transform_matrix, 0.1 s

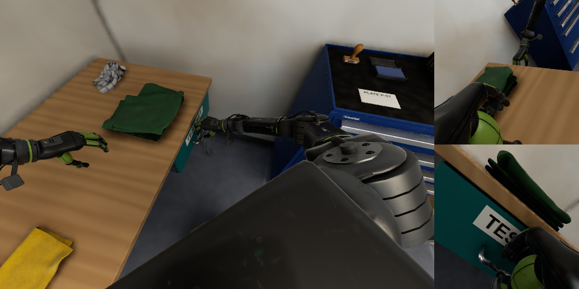R 547 -231 700, 33 29 -90, 66 60 44, 25, tips 16 29 123, 21 68 125, 4 70 125, -13 69 122, -27 71 109. L 517 175 901, 4 -20 -98, -24 95 -20, 60, tips 15 -9 124, 21 -84 125, 4 -84 125, -13 -85 122, -28 -87 109. Base. Head -31 57. Camera 83 -36 1383, 46 -28 -84, -52 -85 0
right matrix: -0.672 0.662 0.331 0.547 0.740 0.605 0.293 -0.231 -0.006 0.443 -0.897 0.700; gripper: 0.025; thumb: 0.016 0.029 0.123; index: 0.021 0.068 0.125; middle: 0.004 0.070 0.125; ring: -0.013 0.069 0.122; little: -0.027 0.071 0.109
left matrix: -0.969 -0.243 0.040 0.517 -0.246 0.949 -0.195 0.175 0.010 -0.199 -0.980 0.901; gripper: 0.060; thumb: 0.015 -0.009 0.124; index: 0.021 -0.084 0.125; middle: 0.004 -0.084 0.125; ring: -0.013 -0.085 0.122; little: -0.028 -0.087 0.109
base: 0.000 0.000 0.000
head: -0.548 1.001

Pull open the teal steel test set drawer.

right matrix: -0.675 0.662 0.325 0.552 0.738 0.608 0.293 -0.227 -0.003 0.438 -0.899 0.685; gripper: 0.023; index: 0.021 0.067 0.125; middle: 0.004 0.068 0.125; ring: -0.013 0.068 0.122; little: -0.028 0.071 0.109
left matrix: -0.969 -0.243 0.040 0.517 -0.246 0.949 -0.196 0.175 0.010 -0.199 -0.980 0.901; thumb: 0.015 -0.010 0.124; ring: -0.012 -0.085 0.122; little: -0.028 -0.086 0.109
